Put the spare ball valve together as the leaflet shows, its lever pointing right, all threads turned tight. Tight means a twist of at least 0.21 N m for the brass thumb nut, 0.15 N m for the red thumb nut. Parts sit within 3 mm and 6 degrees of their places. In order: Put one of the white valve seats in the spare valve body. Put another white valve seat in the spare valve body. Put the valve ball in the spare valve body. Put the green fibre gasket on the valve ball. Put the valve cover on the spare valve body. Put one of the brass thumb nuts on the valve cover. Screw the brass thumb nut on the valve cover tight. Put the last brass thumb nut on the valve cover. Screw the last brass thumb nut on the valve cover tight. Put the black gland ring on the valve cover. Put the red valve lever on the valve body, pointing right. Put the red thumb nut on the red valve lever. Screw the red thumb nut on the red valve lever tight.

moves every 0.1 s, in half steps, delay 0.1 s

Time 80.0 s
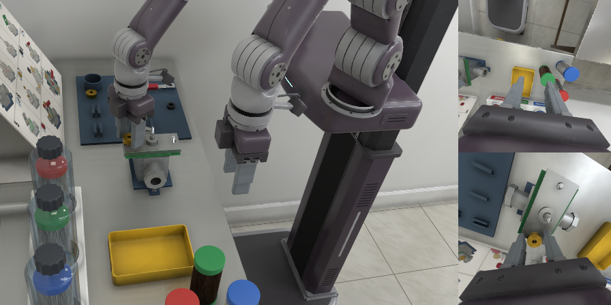C541 R471686466500600500593500462037e511586504 L525649402501600499526499403043e560542438

R502498504500382502500
R502498504500382500500
R502498502500382500500
R502498502500382502500
R502498502500382502500
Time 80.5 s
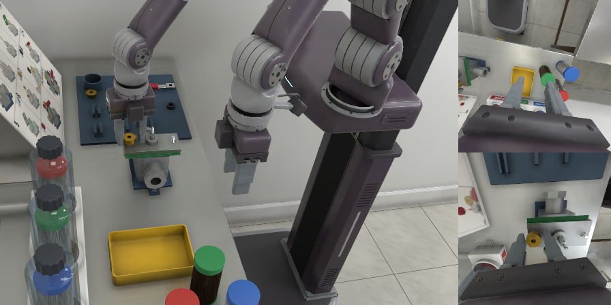C541 R471686466500600500582500557037e511586504 L525649402501600499526499403043e560542438

R502498502500380500500
R500498502500380500500
R500498504500382500500
R502500504500382502500
R502500502500384502500
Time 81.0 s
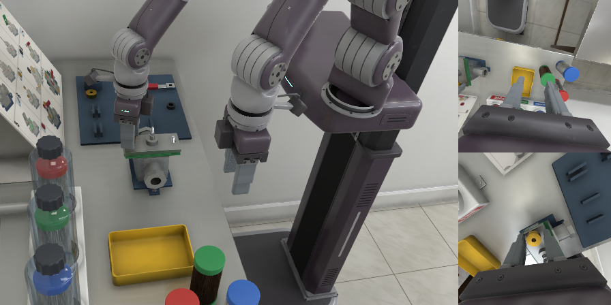C541 R471686467500600500475500597037e511586504 L525649402501600499526499403043e560542438

R502498502500422500500
R502496502500472500463
R502498502500534500500
R502498502500586500500
R502498502498612500500
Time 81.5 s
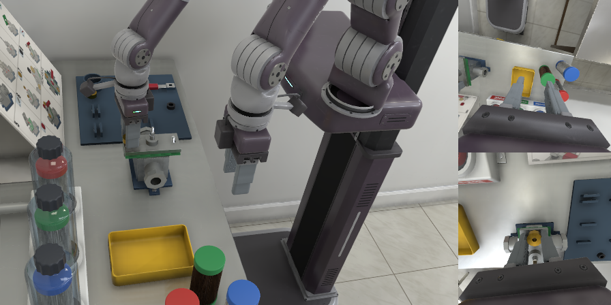C541 R471686466500600500492500600028e511586504 L525649402501600499526499403043e560542438

R500498504498618500500
R500498504500620500500
R502498506500620500500
R502498506500618500500
R502498506500618498500
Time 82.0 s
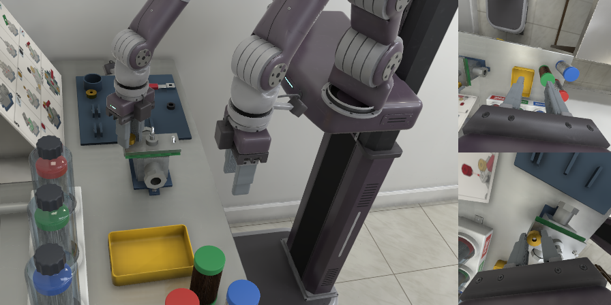C541 R471686466500600500585500552028e511586504 L525649402501600500526499403043e560542438

R502498508500620498500
R504498508500620498500
R504498506500618500500
R504498504500618500500
R504498504500618498500
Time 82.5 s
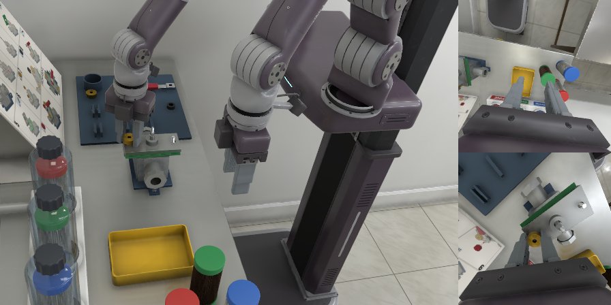C541 R471686466499600500585500447026e511586504 L525649402501600499526499403043e560542438

R504498504500618498500
R504498504500618500500
R504498504500618500500
R504500504498620498500
R504500504498620498500
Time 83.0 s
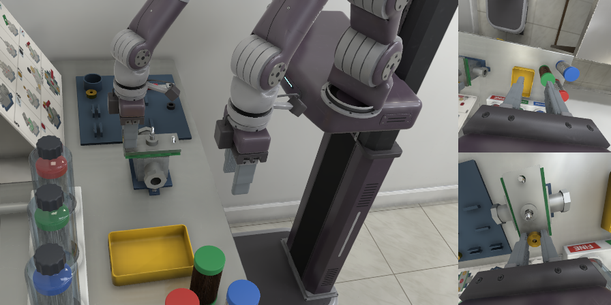C541 R471686466500600500490500400026e511586504 L525649402501600499526499403043e560542438

R504498504498618500500
R504498504500618500500
R504498504498618498500
R504498504498618500500
R504498504500620500500
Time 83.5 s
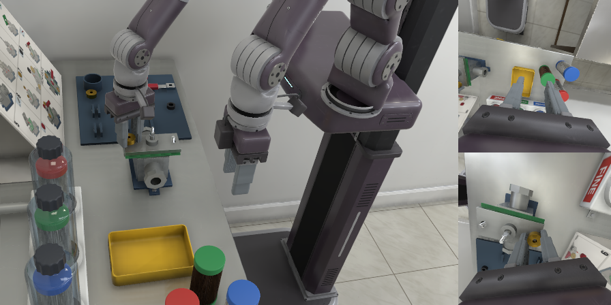C541 R471686466500600500411500454026e511586504 L525649402501600499526499403043e560542438

R504498504500620500500
R506500504500618500500
R506500504500614500500
R506498504500578500500
R506498504500532500500
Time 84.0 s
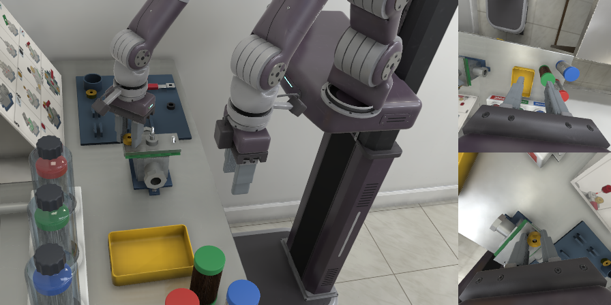C541 R471686466500600500414499551026e511586504 L525649402501600499526499403043e560542438

hold
hold
R502498502500500500500
hold
hold
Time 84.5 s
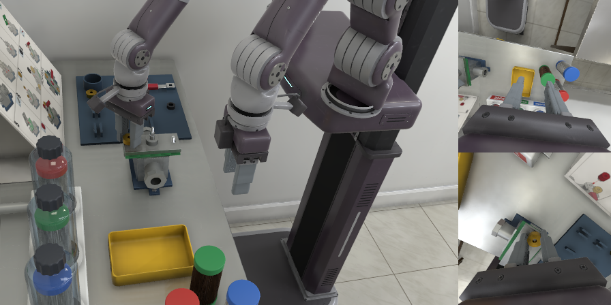C541 R471686466499600500415499552026e511587504 L525649402501600499526499403043e560542438

hold
R502498502500500500500
hold
hold
hold
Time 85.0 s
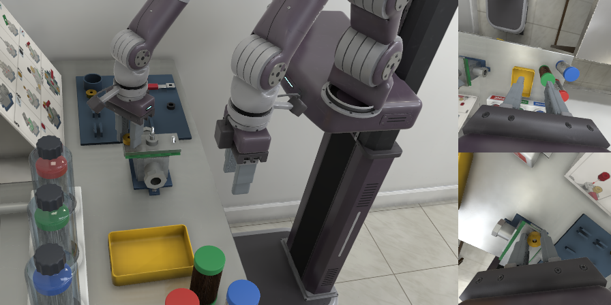C541 R471686466499600500415499552026e511587504 L525649402501600499526499403043e560542438

R502498502500500500511
hold
hold
hold
R500498502500494500500
